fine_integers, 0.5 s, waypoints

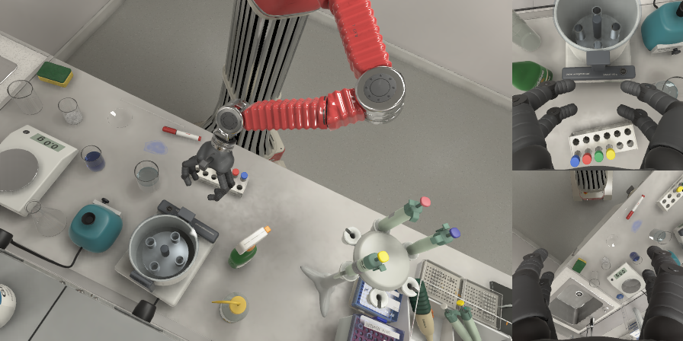R 468 57 480, 0 0 -100, 0 100 0, 126, tips 18 -74 147, 18 74 147, -18 74 147, -18 -74 147. L 413 550 192, 41 34 -85, 60 -80 -3, 54, tips 18 35 136, 18 -35 135, -18 -35 135, -18 35 135. Camera 555 894 1100, -30 -35 -89, -92 35 17
46833,5729,48013,5,-31402,-2,12610,1842,-7381,14668,1842,7362,14674,-1842,7362,14674,-1842,-7363,14674,41279,54966,19248,-27008,-8839,-7596,5447,1842,3546,13601,1842,-3500,13535,-1842,-3500,13535,-1842,3500,13535

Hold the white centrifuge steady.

46812,5722,48018,5,-31408,7,12610,1842,-7381,14669,1843,7362,14675,-1842,7362,14675,-1842,-7362,14675,42182,55748,17624,-26438,-9598,-8425,5555,1842,3602,13642,1842,-3589,13506,-1842,-3589,13506,-1842,3588,13506
